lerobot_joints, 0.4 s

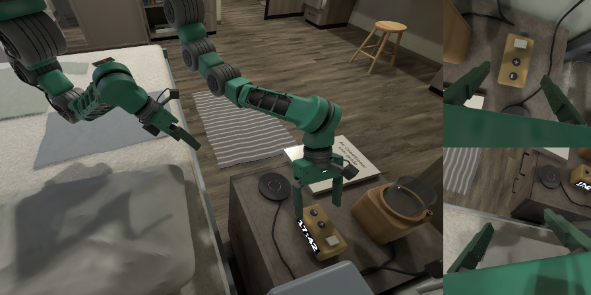R joints -22 -47 80 92 62 -120 149, 370 5 226, 26 49 -83, 93 11 36, 104. L joints 0 32 35 40 38 -93 10, 735 192 166, 48 -17 -86, -32 -95 1, 104. Torso joints 3. Base. Camera 802 -166 681, -56 39 -73, 58 81 -1
{"right_j1.pos": -21.7, "right_j2.pos": -47.1, "right_j3.pos": 79.7, "right_j4.pos": 92.4, "right_j5.pos": 62.4, "right_j6.pos": -120.4, "right_j7.pos": 148.9, "right_grip.pos": 100, "left_j1.pos": -0.3, "left_j2.pos": 31.7, "left_j3.pos": 35.0, "left_j4.pos": 40.3, "left_j5.pos": 37.6, "left_j6.pos": -93.1, "left_j7.pos": 10.1, "left_grip.pos": 100, "t1.pos": 2.8, "forward.pos": 0.0, "left.pos": 0.0, "turn_left.pos": 0.0}

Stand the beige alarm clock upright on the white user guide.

{"right_j1.pos": -21.7, "right_j2.pos": -47.0, "right_j3.pos": 79.7, "right_j4.pos": 92.4, "right_j5.pos": 62.4, "right_j6.pos": -120.4, "right_j7.pos": 148.9, "right_grip.pos": 100, "left_j1.pos": -0.8, "left_j2.pos": 36.6, "left_j3.pos": 29.2, "left_j4.pos": 36.0, "left_j5.pos": 34.5, "left_j6.pos": -86.4, "left_j7.pos": 7.0, "left_grip.pos": 100, "t1.pos": 2.8, "forward.pos": -0.1, "left.pos": 0.0, "turn_left.pos": 0.0}
